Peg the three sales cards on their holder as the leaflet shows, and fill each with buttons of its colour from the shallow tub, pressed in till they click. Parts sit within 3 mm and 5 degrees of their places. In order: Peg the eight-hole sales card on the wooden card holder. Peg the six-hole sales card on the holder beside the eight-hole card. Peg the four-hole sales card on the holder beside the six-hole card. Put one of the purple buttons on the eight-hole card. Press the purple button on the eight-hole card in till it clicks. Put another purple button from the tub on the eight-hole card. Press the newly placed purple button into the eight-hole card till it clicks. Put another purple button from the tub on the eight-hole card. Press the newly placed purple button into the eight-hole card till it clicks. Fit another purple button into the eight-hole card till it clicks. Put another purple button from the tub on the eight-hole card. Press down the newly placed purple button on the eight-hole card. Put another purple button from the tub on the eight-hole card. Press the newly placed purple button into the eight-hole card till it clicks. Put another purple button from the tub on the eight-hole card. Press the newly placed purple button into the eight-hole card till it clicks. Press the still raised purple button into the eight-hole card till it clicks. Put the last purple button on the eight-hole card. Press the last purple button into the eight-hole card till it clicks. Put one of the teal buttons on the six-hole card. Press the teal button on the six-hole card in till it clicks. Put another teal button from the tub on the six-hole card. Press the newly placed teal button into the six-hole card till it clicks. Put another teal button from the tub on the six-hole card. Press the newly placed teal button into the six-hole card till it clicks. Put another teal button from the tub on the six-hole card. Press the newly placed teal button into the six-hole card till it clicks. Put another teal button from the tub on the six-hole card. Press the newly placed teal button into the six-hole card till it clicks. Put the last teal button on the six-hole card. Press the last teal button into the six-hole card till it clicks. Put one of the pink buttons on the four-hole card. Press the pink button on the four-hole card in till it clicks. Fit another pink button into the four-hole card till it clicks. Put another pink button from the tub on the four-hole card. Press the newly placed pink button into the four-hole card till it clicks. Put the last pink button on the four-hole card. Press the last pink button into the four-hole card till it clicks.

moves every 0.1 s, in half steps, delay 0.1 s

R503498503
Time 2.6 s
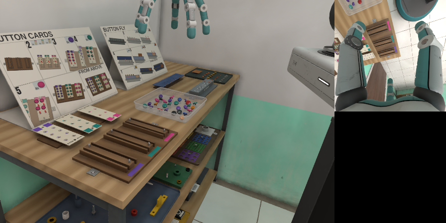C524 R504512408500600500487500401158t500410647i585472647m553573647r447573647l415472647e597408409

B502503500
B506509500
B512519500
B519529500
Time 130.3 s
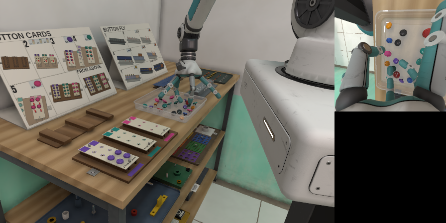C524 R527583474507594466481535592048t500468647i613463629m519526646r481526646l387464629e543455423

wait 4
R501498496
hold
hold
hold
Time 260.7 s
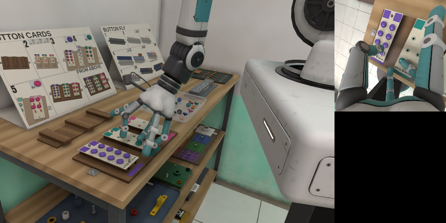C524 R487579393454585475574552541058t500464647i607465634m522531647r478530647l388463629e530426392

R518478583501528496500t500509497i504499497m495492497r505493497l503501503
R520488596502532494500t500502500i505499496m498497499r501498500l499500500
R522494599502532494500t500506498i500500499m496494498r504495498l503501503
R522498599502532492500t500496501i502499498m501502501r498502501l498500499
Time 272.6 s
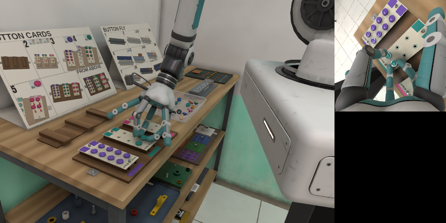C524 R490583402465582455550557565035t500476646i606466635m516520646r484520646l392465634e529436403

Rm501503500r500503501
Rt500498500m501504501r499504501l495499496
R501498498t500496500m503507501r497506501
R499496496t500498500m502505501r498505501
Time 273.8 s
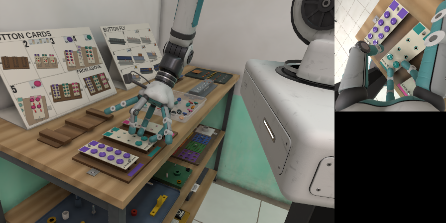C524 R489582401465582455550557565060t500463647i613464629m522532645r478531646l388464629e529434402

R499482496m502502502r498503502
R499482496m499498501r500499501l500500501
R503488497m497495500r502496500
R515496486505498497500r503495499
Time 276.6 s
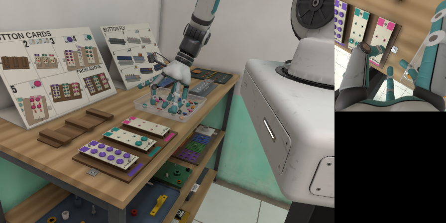C524 R503576443462590477578544545051t500466647i612463629m520527647r480527647l388464630e544433407

R525500602504526493500
R523498599504526493500
R523502599504526493500
R524506598504526493500
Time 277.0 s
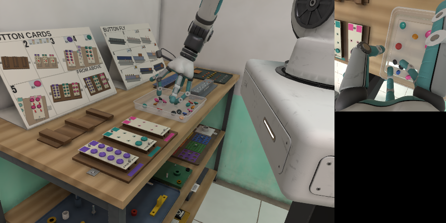C524 R508576465463592487587539530052t500466647i613463629m520527647r480528647l388464630e547438413

R520514584502522492500
R515520565502518494500
R510526541
R506524521503504499500
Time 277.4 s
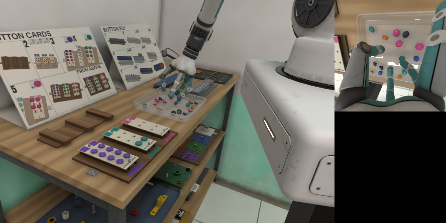C524 R512580484466594493593535515052t500466647i613463629m520527647r480528647l388464630e549447420

R502514507
hold
hold
R501498496
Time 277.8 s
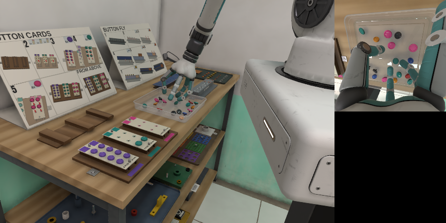C524 R513583487466594495593534514052t500466647i613463629m520527647r480528647l388464630e549450422

R501500498
R495512496
R491522495
R493522496
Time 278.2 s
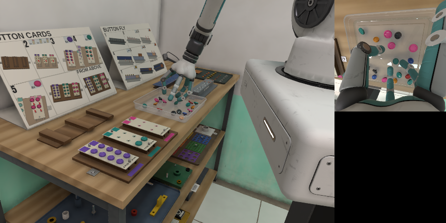C524 R512584487466594495593534514052t500466647i613463629m520527647r480528647l388464630e548451422

R498516499t500502500m499499500r501498500
R503508499t500502499i499500501r501498499
R507504498t500503499i496501503m498498499r502497499l501500501
R507502498t500502500i500500499m498498500r502498500l499500499
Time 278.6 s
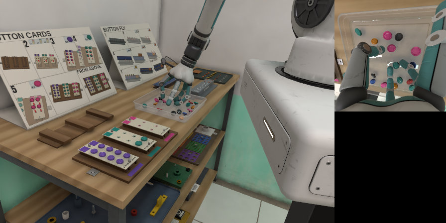C524 R511588487466594495593534514050t500467647i613463629m519526647r481527647l388464630e548454423

R507502498t500505500i501500499m497495500r503496500
R505502497t500508501m495493501r505493501
R504500499t500511500m494491500r506491500l498499498
Rt500501499i498501502m499499499r501499499l499499499
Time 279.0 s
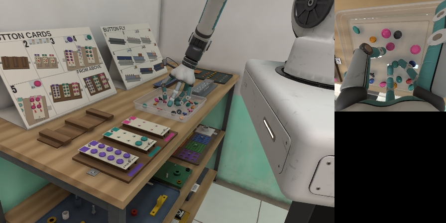C524 R513589487466594495593534514040t500472646i613463629m517523647r483523647l389464631e548454424

R503498499i495502504l501500500
Ri494502505l502501502
Rt500501500i495501504m497499499r503499499l503501502
Ri497501503l505502504
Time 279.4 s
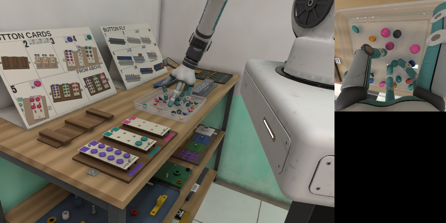C524 R513589487466594495593534514037t500474645i609465632m516521646r483521646l390464632e548454424

Ri497501503l503501503
Ri497501503l504501503
R501496498i497501502
R501492498i499500501l501500501
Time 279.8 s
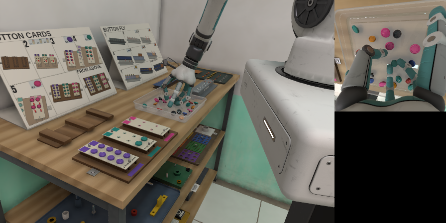C524 R513589487466594495593534514034t500476646i605466636m516520646r484520646l395466636e548454424

R501486498l501500501
R501476498i499500500
R501470498i502499498l499500499
R501478498
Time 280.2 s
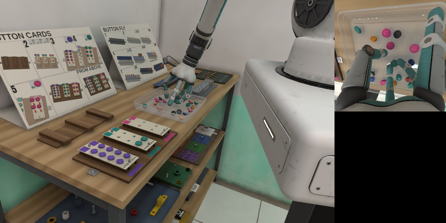C524 R513587487466594495593534514034t500476646i605466636m516520646r484520646l396466636e549452423

Ri500501500l498500499
R501498498i498501501l501500500
hold
Ri499500501l501500500
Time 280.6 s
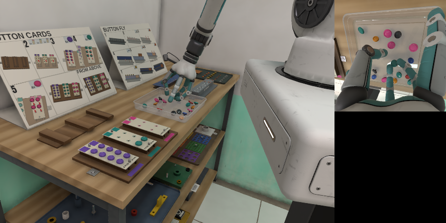C524 R513584487466594495593534514034t500476646i603467637m516520646r484520646l396466636e549451422

Rl501500501
R499498496
hold
hold
hold
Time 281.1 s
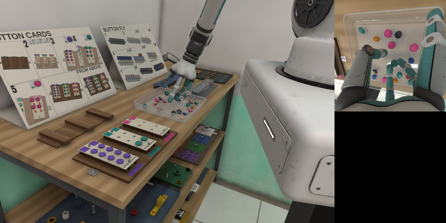C524 R513584487466594495593534514034t500476646i604466637m516520646r484520646l397466637e549450422

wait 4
R497478489500498500500
R493460477499494502500
R486456458501484504500
R481468442498472506500
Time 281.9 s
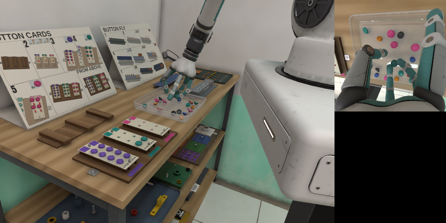C524 R512580485466594494593534516034t500476646i604466637m516520646r484520646l397466637e549447420

R475478432498466506500
R473488427498464506500
R472492422496464505500
R474496423496464507500
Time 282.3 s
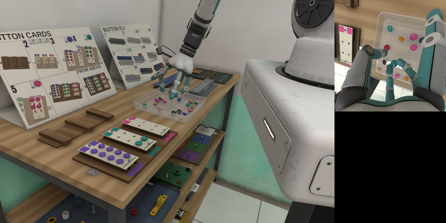C524 R507575471465592486585538536034t500476646i604466637m516520646r484520646l397466637e547441415

R472496422496464507500
R472498422496464505500
R472498422494464505500
R472498422494464505500
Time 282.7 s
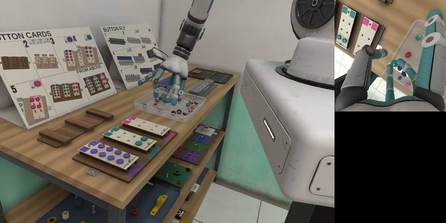C524 R501575454466591474571543556034t500476646i604466637m516520646r484520646l397466637e543438411

R472498422494464505500
R472498422494466505500
R473496425494466505500
R473496425494464505500
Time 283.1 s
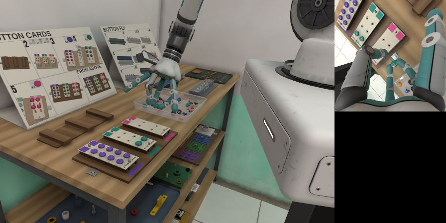C524 R495575438472588462553547571034t500476646i604466637m516520646r484520646l397466637e537436408

R473498425492464504500
R472500422493464502500
R471500424493464502500
R473498427493466502500
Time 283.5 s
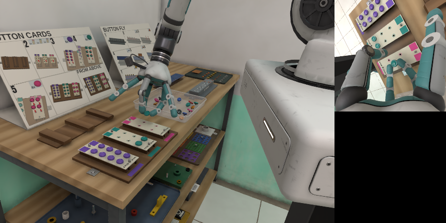C524 R489575421481586452531551580033t500476646i604466637m516520646r484520646l397466637e530436404

R474502429493466502500
R473506431493466502500
R477512438493470502500
R482516450496476501500
